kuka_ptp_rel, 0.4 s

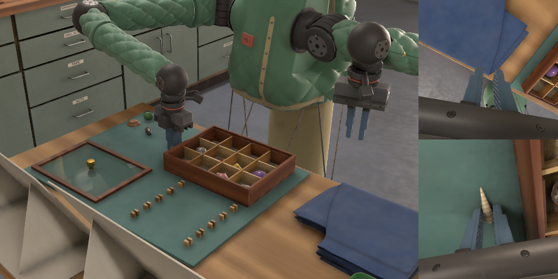R joints 96 14 -96 101 -86 84 82, 679 160 23, 0 -1 -100, -7 100 -1, 16. L joints -13 93 33 105 99 -108 -140, 582 680 231, 0 0 -100, 38 -92 0, 16. Torso joints 467. Base. Camera 1596 1264 822, -61 -63 -48, -72 69 0

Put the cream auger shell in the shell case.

R: PTP_REL {A1 0.73, A2 0.04, A3 0.73, A4 -0.01, A5 0.91, A6 0.83, A7 -0.57}
R: GRIP(11.7)
